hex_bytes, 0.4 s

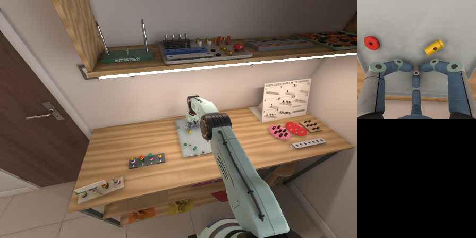R 102 765 675, 2 100 2, -95 2 31, 21, tips 0 -18 133, 16 9 133, -16 9 133. Base. Camera 774, 0 71 71, 100 0 0

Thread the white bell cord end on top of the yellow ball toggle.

800800800800800800ED28008447FA7C97E57FE8437E67FE800800800
